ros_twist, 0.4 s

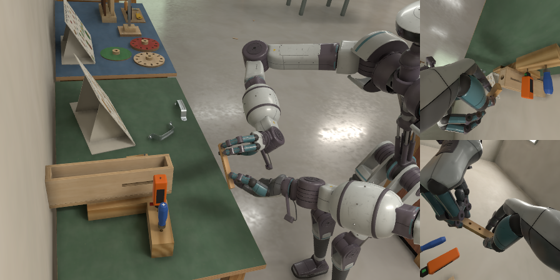R 753 5 1095, 99 2 -10, 6 61 79, 23, tips 22 34 154, 30 77 156, 6 77 155. L 749 78 1040, 84 -51 20, 18 61 77, 6, tips 21 -40 153, 24 -76 155, 9 -56 79. Base. Camera 1241 906 1888, -34 -73 -60, -93 33 13

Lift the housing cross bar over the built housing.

right_twist: {linear: {x: 0.000, y: 0.000, z: 0.000}, angular: {x: 0.00, y: 0.00, z: 0.00}}
right_gripper: {position: 0.039}
right_thumb: {thumb_x: 0.000, thumb_y: -0.006, thumb_z: -0.001}
right_index: {index_x: 0.000, index_y: 0.018, index_z: -0.001}
right_middle: {middle_x: 0.000, middle_y: 0.016, middle_z: 0.001}
left_twist: {linear: {x: 0.000, y: 0.000, z: 0.000}, angular: {x: 0.00, y: 0.00, z: 0.00}}
left_gripper: {position: 0.000}
left_thumb: {thumb_x: 0.000, thumb_y: 0.000, thumb_z: 0.000}
left_index: {index_x: 0.000, index_y: 0.000, index_z: 0.000}
left_middle: {middle_x: 0.000, middle_y: 0.000, middle_z: 0.000}
cmd_vel: {linear: {x: 0.000, y: 0.000}, angular: {z: 0.000}}
